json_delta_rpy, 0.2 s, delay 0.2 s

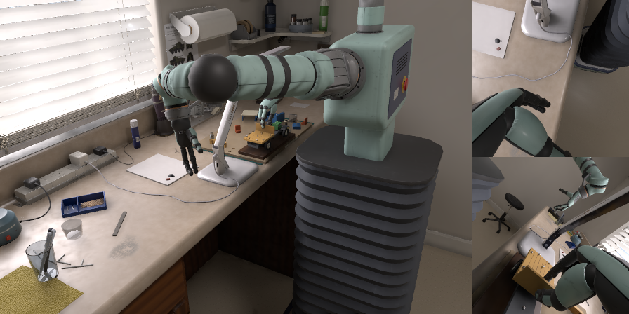R 355 -77 93, 3 24 -97, 17 96 24, 6, tips 13 26 104, 13 53 106, 6 37 59. L 300 398 171, -71 41 -57, -49 29 82, 81, tips 13 10 103, 18 -89 104, 3 -90 105. Base. Camera -273 1112 612, 49 -76 -43, -85 -52 -4

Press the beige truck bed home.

{"right": {"position": {"x": -2.0, "y": 16.4, "z": 16.8}, "rotation": {"roll": 0.8, "pitch": -1.1, "yaw": -9.1}, "grip": 0.27, "thumb": {"thumb_x": 0.0, "thumb_y": -9.6, "thumb_z": 0.0}, "index": {"index_x": -1.0, "index_y": 10.2, "index_z": 0.0}}}
